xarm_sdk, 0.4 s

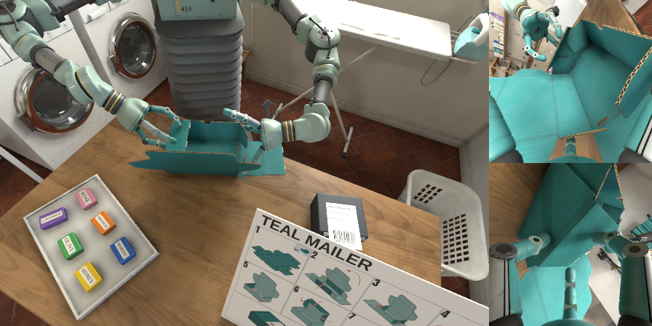R 552 -125 918, 25 74 -62, -4 65 76, 68, tips 0 -41 146, 37 21 146, -37 21 147. L 580 53 911, -16 -95 -26, -84 27 -48, 142, tips 0 109 127, 95 -55 129, -96 -55 129. Base. Camera 1059 -15 1466, -57 13 -81, 16 99 5
right.set_servo_cartesian([551.7, -124.7, 918.0, 129.1, 11.0, 170.0])
right.set_gripper_position(408)
right.move_thumb(0.0, -40.8, 146.3)
right.move_index(37.2, 21.1, 146.5)
right.move_middle(-37.3, 21.1, 146.7)
left.set_servo_cartesian([580.2, 52.9, 911.2, -118.3, -57.0, -165.2])
left.set_gripper_position(850)
left.move_thumb(0.0, 109.4, 127.0)
left.move_index(94.6, -54.7, 129.4)
left.move_middle(-95.7, -54.9, 128.8)
base.move(0.0, 0.0, 0.0)

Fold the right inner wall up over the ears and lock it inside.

right.set_servo_cartesian([551.7, -124.6, 918.0, 129.1, 11.1, 170.0])
right.set_gripper_position(407)
right.move_thumb(0.0, -41.1, 147.4)
right.move_index(37.4, 20.7, 146.5)
right.move_middle(-37.1, 21.1, 146.7)
left.set_servo_cartesian([579.6, 46.9, 911.6, -118.1, -57.0, -165.2])
left.move_thumb(0.0, 110.0, 126.9)
left.move_index(89.0, -51.4, 132.7)
left.move_middle(-94.7, -55.0, 128.7)
